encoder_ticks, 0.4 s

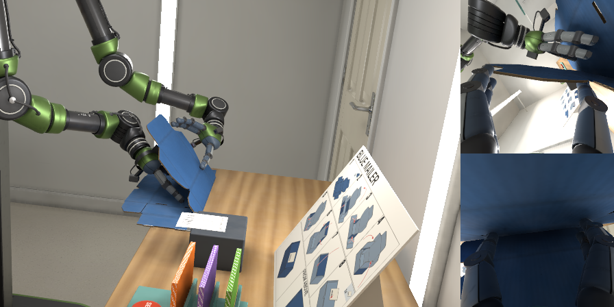R joints -49 -1 80 -61 -83 -15, 498 8 19, 78 12 -61, -11 99 6, 126, tips 0 -74 146, 12 73 146, -12 72 147. L joints 15 17 60 59 -89 -154, 496 116 116, -37 -93 -2, 61 -22 -76, 126, tips 0 75 146, 12 -75 146, -12 -75 146. Torso joints 697. Base. Camera 722 -1307 503, -7 96 -27, 99 10 9
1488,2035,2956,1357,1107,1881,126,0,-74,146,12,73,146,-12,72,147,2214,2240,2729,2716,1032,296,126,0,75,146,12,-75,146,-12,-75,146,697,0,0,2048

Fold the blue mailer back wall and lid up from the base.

1491,2035,2949,1364,1114,1883,114,0,-68,147,12,68,148,-12,72,147,2249,2324,2625,2710,1038,270,126,0,75,146,12,-75,146,-12,-75,146,697,0,0,2048
